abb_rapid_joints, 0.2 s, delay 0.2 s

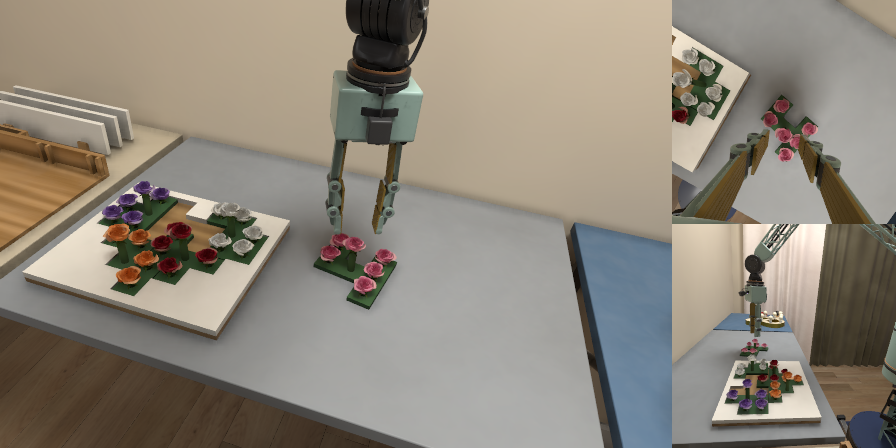R joints 53 52 88 0 40 -36, 557 -695 131, 0 0 -100, -29 -96 0, 58. Torso joints 193. Base. Camera -2 -369 589, 72 -36 -59, -40 -91 8
MoveAbsJ [52.8,52.2,88.5,0.0,39.7,-35.7], vmax, fine, tool0;
g_MoveTo 58.3;
Set_torso [192.7];
Set_base [0.0,0.0,0.0];

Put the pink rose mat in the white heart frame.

MoveAbsJ [52.8,52.7,88.6,-0.1,38.8,-35.6], vmax, fine, tool0;
